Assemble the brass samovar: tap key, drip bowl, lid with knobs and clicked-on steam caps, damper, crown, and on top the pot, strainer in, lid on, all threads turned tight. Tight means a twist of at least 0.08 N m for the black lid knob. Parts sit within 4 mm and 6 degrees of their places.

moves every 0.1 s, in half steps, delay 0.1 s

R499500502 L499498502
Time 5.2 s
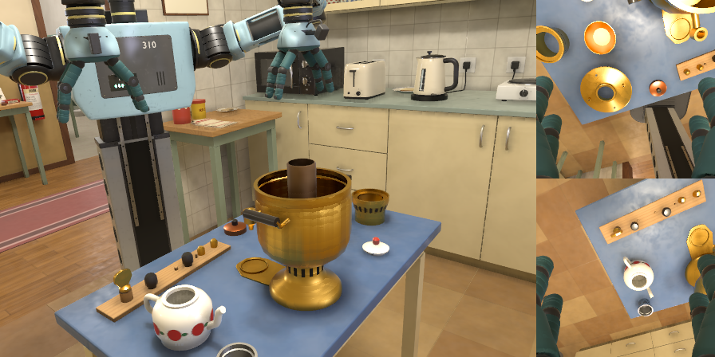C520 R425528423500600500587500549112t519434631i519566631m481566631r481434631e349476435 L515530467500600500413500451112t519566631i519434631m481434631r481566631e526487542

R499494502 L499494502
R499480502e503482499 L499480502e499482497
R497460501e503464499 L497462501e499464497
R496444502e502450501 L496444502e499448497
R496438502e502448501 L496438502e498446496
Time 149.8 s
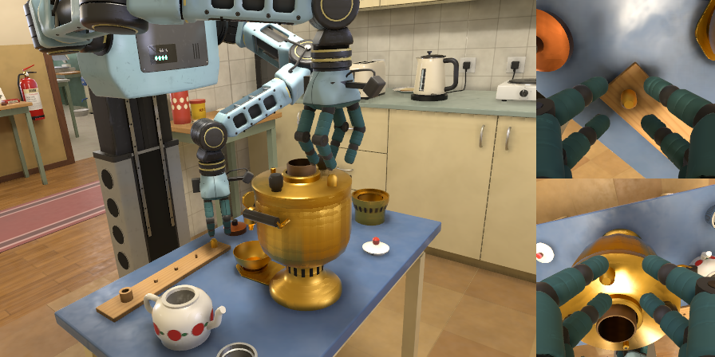C520 R521548400500600500423500437026t519479631i519521631m481520631r481480631e445486402 L464607464500600500518500402028t519522631i519478631m481478631r481522631e522520502

L504542498
L502532501
L499520502
L499508502
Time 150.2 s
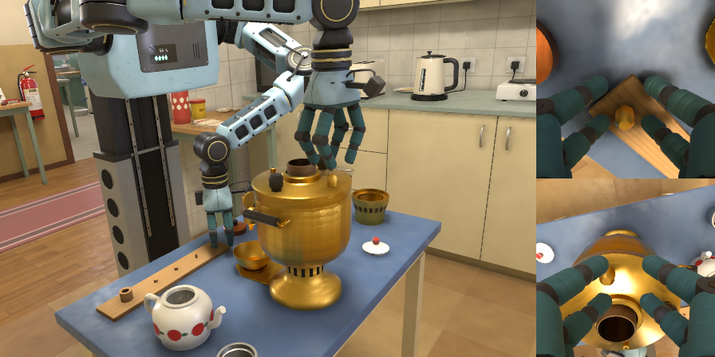C520 R521548400500600500423500437026t519479631i519521631m481520631r481480631e445486402 L465614463500600500518500402028t519522631i519478631m481478631r481522631e520523502

L499502502
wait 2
Lt500489500i500511500m500512499r500488499
Lm500518494r500482494
Lm500518493r500482493
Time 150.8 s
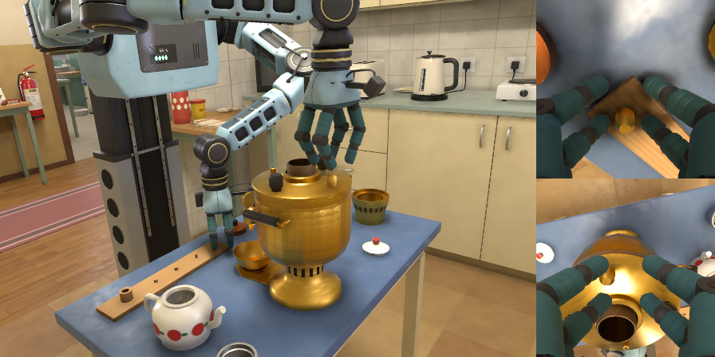C520 R521548400500600500423500437026t519479631i519521631m481520631r481480631e445486402 L464615463500600500518500402024t519520631i519480631m481480631r481520631e520524502

Lm500518492r500482492
hold
Lm500518492r500482492
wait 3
L500474500
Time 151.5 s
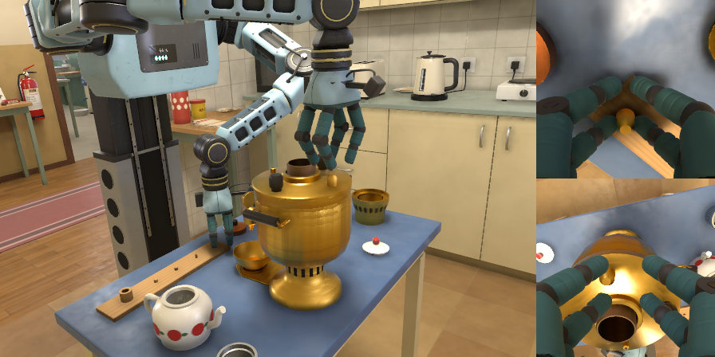C520 R521548400500600500423500437026t519479631i519521631m481520631r481480631e445486402 L464615463500600500518500402006t519511631i519489631m481486630r481514630e520524502

L501444498500494500500
L512406489500474500500
L526380478500448500500
L540364466500422500500e541444514
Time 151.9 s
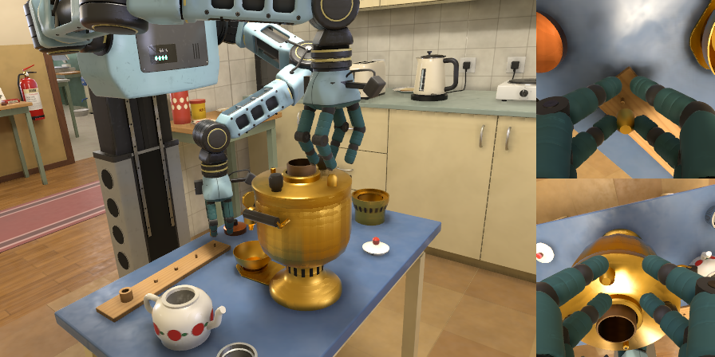C520 R521548400500600500423500437026t519479631i519521631m481520631r481480631e445486402 L466604462500600500526500403006t519511631i519489631m481486630r481514630e522520503

L549360457500406500500
L555360452500396500500
L558360447502392501500
L565364442502390501500
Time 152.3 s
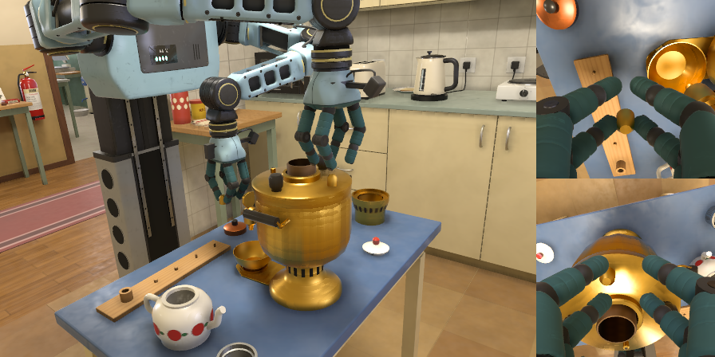C520 R521549400500600500423500437026t519479631i519521631m481520631r481480631e445486402 L474580455500600499573499431006t519511631i519489631m481486630r481514630e529511505

L570370438502390501500
L574382436500392500500
L575400434500396500500
L570424438500410500500
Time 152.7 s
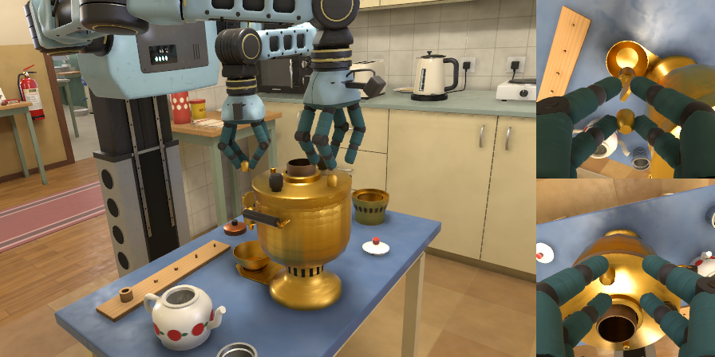C520 R521549400500600500423500437026t519479631i519521631m481520631r481480631e445486402 L486559444500600499599500489006t519511631i519489631m481486630r481514630e531503506

L561450446500426500500
L543484463500450500500
L525510480500470500500
L510516492
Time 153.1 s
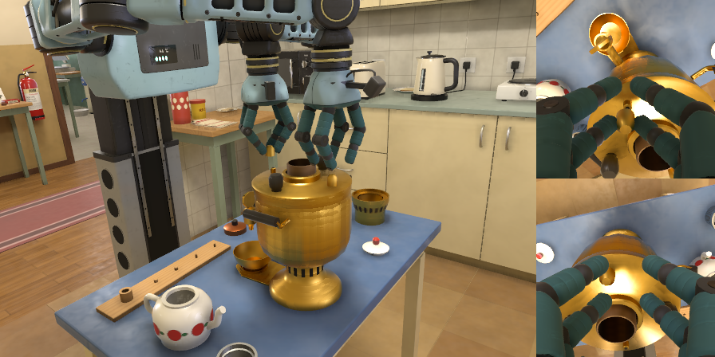C520 R521549400500600500423500437026t519479631i519521631m481520631r481480631e445486402 L496552435499600500596501530006t519511631i519489631m481486630r481514630e530499503

hold
hold
L499500502498500499500
hold
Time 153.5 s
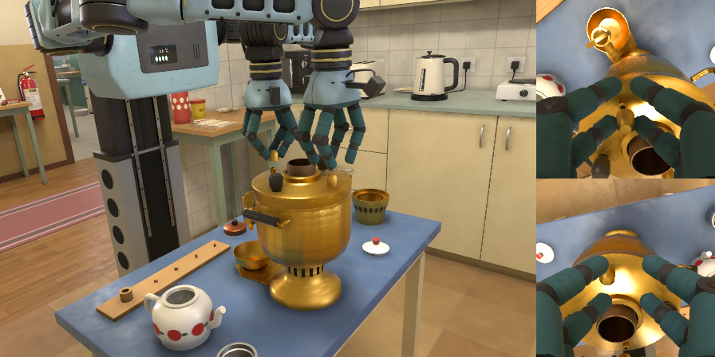C520 R521548400500600500423500437026t519479631i519521631m481520631r481480631e445486402 L497554434499600500594501533006t519511631i519489631m481486630r481514630e530500503

hold
L498502503
L496506502
L494510501
L496512500
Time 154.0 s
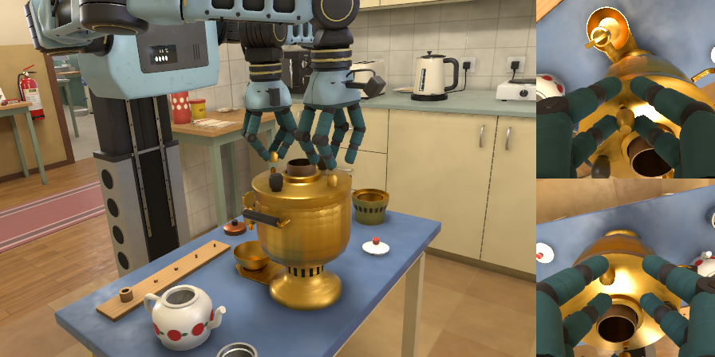C520 R521548400500600500423500437026t519479631i519521631m481520631r481480631e445486402 L497554434500600500594500533006t519511631i519489631m481486630r481514630e530500503

L497512501
L499512502
L499514502
L499514502
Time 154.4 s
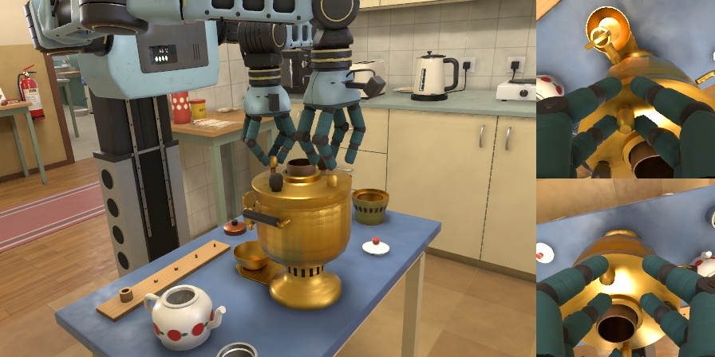C520 R521549400500600500423500437026t519479631i519521631m481520631r481480631e445486402 L496557434500600500594500533006t519511631i519489631m481486630r481514630e530501503

L498514503
L498512503
L499512502
L499512502
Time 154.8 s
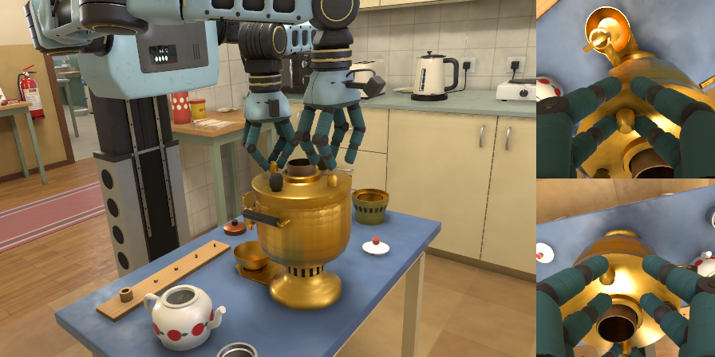C520 R521548400500600500423500437026t519479631i519521631m481520631r481480631e445486402 L496559434500600500594500533006t519511631i519489631m481486630r481514630e530503503

L499510502
L499498502
hold
hold
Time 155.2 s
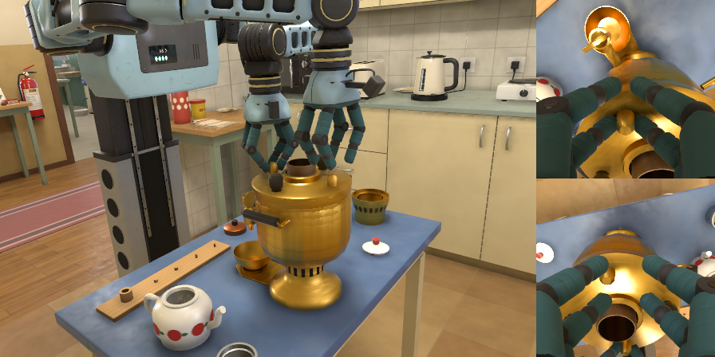C520 R521548400500600500423500437026t519479631i519521631m481520631r481480631e445486402 L496560434500600499594500533006t519511631i519489631m481486630r481514630e530503503

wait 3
Lm500513495r500487495
Lm500504499r500496499
Lt500501500i500499500m500499500r500501500
Lt500504500i500496500m500497500r500503500
